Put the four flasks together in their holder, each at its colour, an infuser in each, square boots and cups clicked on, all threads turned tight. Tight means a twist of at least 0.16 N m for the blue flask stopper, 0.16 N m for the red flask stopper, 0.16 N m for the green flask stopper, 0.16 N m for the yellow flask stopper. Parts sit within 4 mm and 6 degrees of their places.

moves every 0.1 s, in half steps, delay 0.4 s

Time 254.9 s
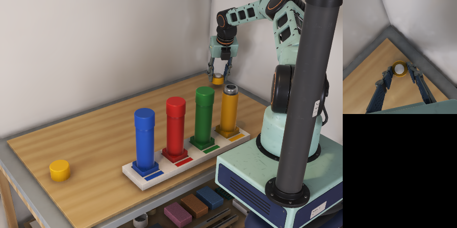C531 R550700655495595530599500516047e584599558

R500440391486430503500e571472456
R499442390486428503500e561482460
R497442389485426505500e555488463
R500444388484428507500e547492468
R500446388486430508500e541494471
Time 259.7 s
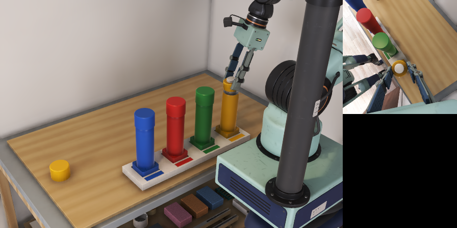C531 R550659567470595491470499595047e634569516

R500500500507484497500
R498500499512470491500
R498500499517446483500
R498500499522426476500
R497502501522416471500e460488532
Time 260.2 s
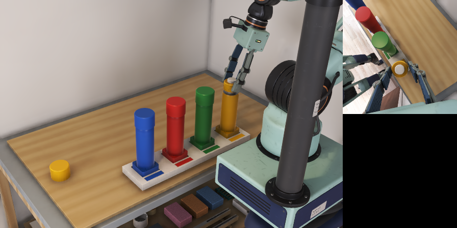C531 R550660567470595491469499595057e634570516

R497502501516422473500
R497500501510452483500
hold
R501500498500498500500
hold
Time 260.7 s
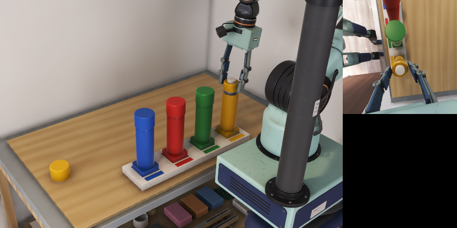C531 R550660567491600497423495564057e627567522

hold
R500500500500518500487
R500500500500540500500
R500500500500570500500e483472490
R500500500500594500500
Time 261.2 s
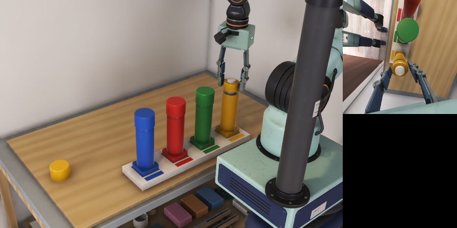C531 R550660567499600500411499545057e623566524

R500500500500604500500e466456482
R500500500500608500494
R500500500500606500500e461458479
R500500500500606500500
R500500500498606499500e457462481
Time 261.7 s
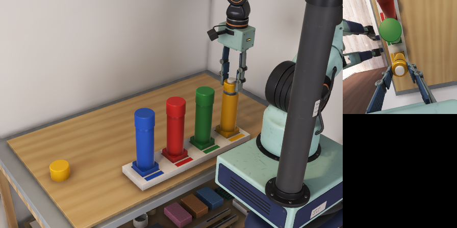C531 R550660567499600500443499582047e620559522

R500500500498608499500
R500500500500606500500e455468482
R501500498500604500500
R500500500500608500500
R500500500498608499500e457478486
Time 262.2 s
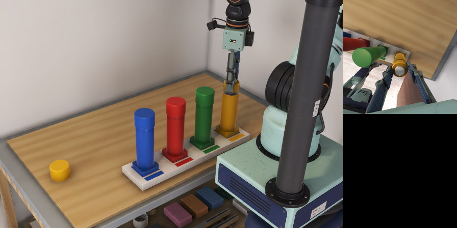C531 R550661567499600500540501592047e609548516

R500500500498606499500
R501500498500606500500
R501500498500606500500e465484488
R500500500500606500500
R500502500500606500500
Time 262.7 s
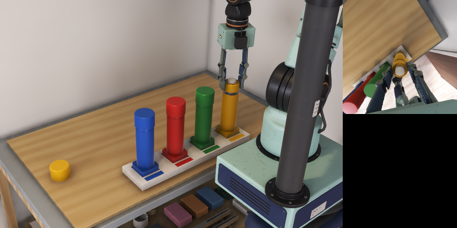C531 R550661567499600500599501514047e596540511

R500500500500608500500e470492491
R500500500500606500500
R502500501500606500500
R500500500498606499500
R500500500499606497500e480496495
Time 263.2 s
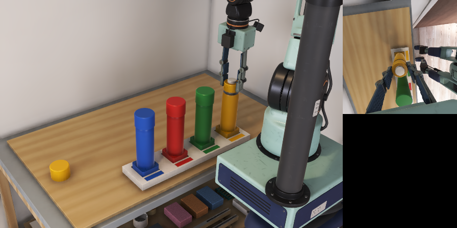C531 R550661567499600499564500423047e585535508

R501500498501606498500
R501500498500598500500
R500500500500560500500
hold
R500500500500504500500
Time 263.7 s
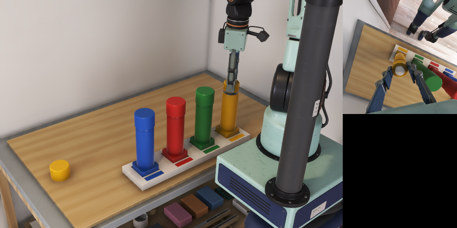C531 R550661567499600499468499405047e578534506

hold
hold
R500500500500482500510
R500500500500460500500
R502500501500430500500e519504507
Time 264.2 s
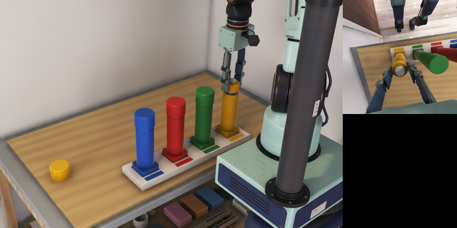C531 R550661566499600500429499430047e576533505

R502500501500404500500
R502500501500392500500
R498500499500392500500e525506508
R498502499500392500500
R500502500500394500500
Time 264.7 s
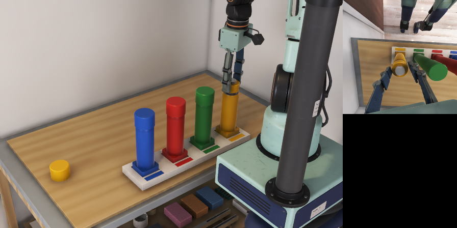C531 R550661566499600499452499412057e578533505

R500500500500392500500e532510510
R500500500500392500500
R500500500499392502500
R500500500499394502500e538516514
R500500500500394500500
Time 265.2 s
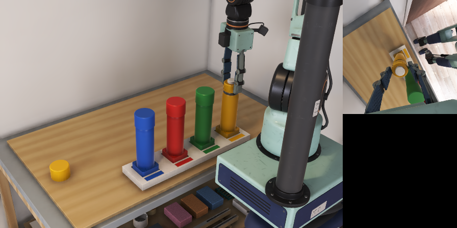C531 R550661567499600500551500414057e584535507

R501500498500394500500e544522517
R498500499500392500500
R500502500500392500500e547528519
R500502500500392500500
R500500500500392500500e548536522
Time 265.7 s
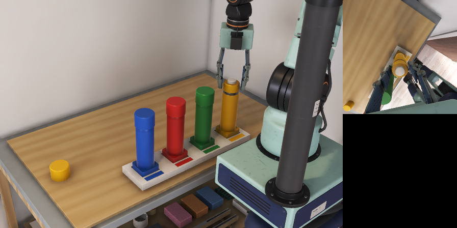C531 R550661567499600499600501498057e594539510

R500500500500394500500
R500500500500394500500
R500500500500392500500e544544524
R500500500500392500500
R500502500500392500500
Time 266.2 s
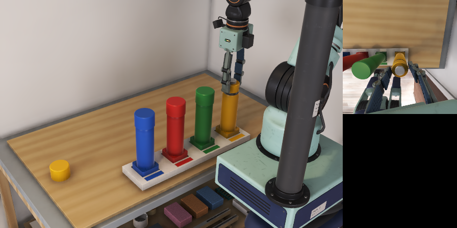C531 R550661567499600500552501585057e607547516

R500502500500394500500e534548521
R500500500500392500500
R502500501500398500500
R500500500500438500500
R498500499500480500500
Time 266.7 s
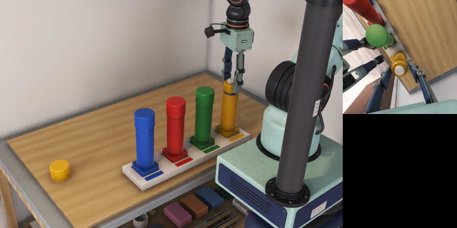C531 R550661567499600500455500589057e618558521

hold
hold
R500500500500518500487e497498501
R500502500500540500500
R500502500500570500500
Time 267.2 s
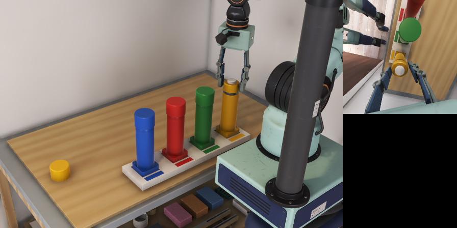C531 R550661567499600500408499540057e624566525

R500500500500594500500e474460485
R500500500500606500495
R500500500500608500500
R500500500498608499500e463458480
R500500500498610499500
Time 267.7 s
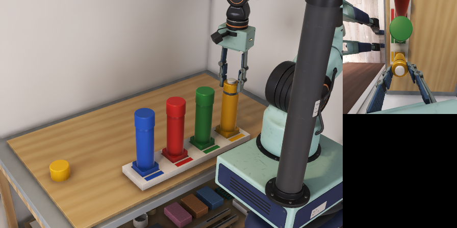C531 R550661567499600500424499565047e622563524

R501500498498608499500e459462480
R501500498500608500500
R501500498498608499500e455466482
R500500500498606499500
R500500500498608499500e455472485
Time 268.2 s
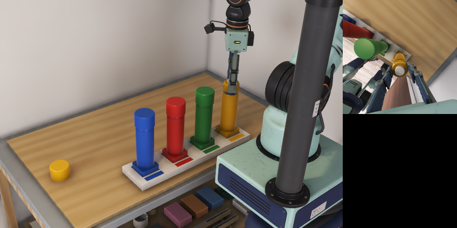C531 R550661567499600500516500599047e611551518

R501500498500610500500
R501500498500608500500
R500500500500608500500e462482489
R500500500498606499500
R500500500500606500500
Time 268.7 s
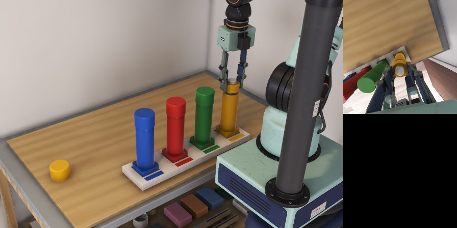C531 R550662567499600500593501537047e599541513

R501500498500608500500
R500500500500608500500e473492491
R500500500500608500500
R500500500500608500500
R500500500500606500500
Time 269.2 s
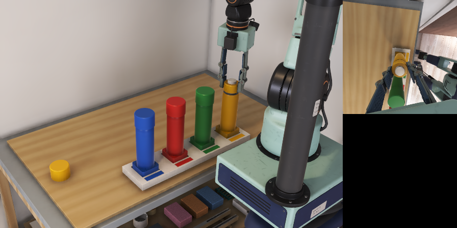C531 R550662567499600500580500440047e587536509

R500500500500608500500e480496495
R500500500500610500500
R500500500500600500500
R500500500500562500500
R500500500500520500500
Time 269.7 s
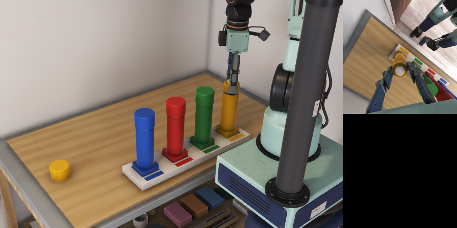C531 R550662566499600500491499400047e579534506

hold
hold
R500500500500482500510
R500500500500460500500
R500500500500430500500e517504506
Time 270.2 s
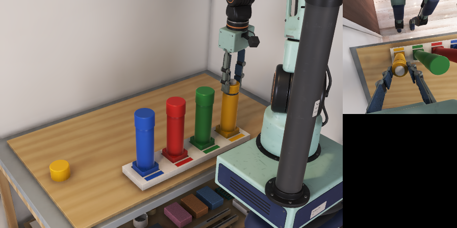C531 R550662566499600500429499430047e576533505

R500500500500406500500
R502500501500394500500
R500500500500392500500e525506508
R500500500500390500500
R500500500500392500500e532508510
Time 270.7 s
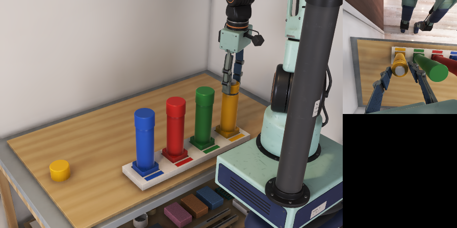C531 R550662566499600499453499412057e577534506

R498500499500392500500
R500500500499390502500
R500500500499392502500e538516514
R500500500500392500500
R500500500500390500500e542520516
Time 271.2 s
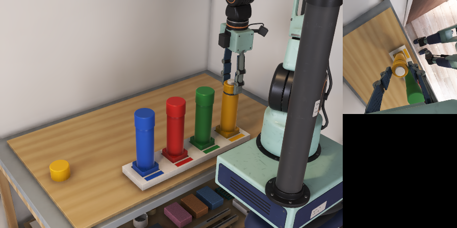C531 R550662566500600499551500414057e584535508

R498502499500392500500
R500502500500392500500e547526519
R500500500500390500500
R502500501499390502500
R500500500500390500500e548536522
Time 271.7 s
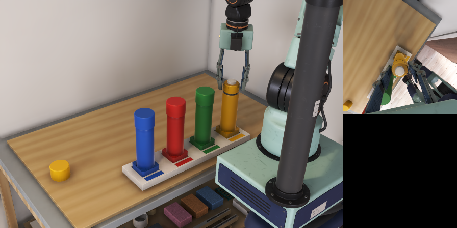C531 R550662566499600499600501500057e594539511

R500500500500392500500
R500500500500392500500
R500500500500392500500e542544523
R500502500500392500500
R500502500500394500500
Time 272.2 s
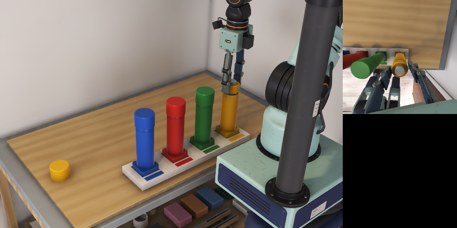C531 R550662567499600500550501587057e607547516

R498500499500392500500e533546520
R500500500500392500500
R502500501500400500500
R500500500500436500500e516528512
hold
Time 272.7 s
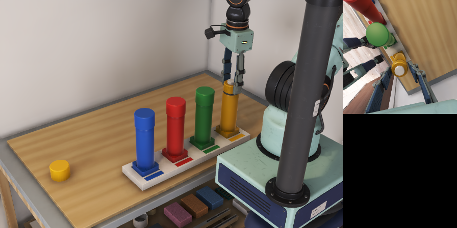C531 R550662567499600500452500587057e619559522

hold
hold
R500500500500518500487
R500500500500540500500
R500500500500570500500e483472490
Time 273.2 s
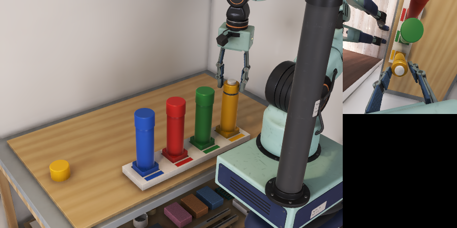C531 R550662567499600500407499536057e624568526

R500500500500594500500
R500500500500606500500
R500500500500610500494e465456481
R500500500498608499500
R500500500498608499500e460460481
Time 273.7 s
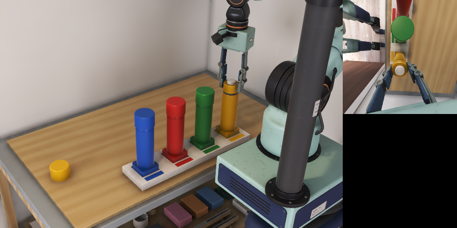C531 R550662567499600500422499563048e622564524

R499500497500610500500
R501502498500608500500e459462480
R500500500498608499500
R500500500498608499500e455470485
R500502500500608500500
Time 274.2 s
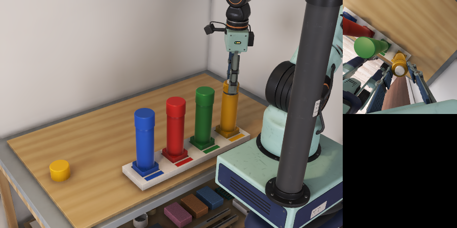C531 R550662567499600500513501599047e612552519

R501502498500608500500
R500500500500608500500e458476484
R500500500500610500500
R500500500500608500500
R500502500500608500500e463486487
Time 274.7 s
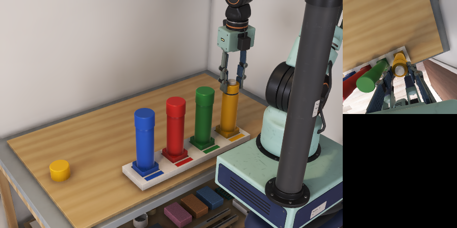C531 R550662567499600500592501540047e600542513

R500500500500608500500
R501500498500608500500
R500500500500608500500e472492492
R500500500500608500500
R500500500500608500500
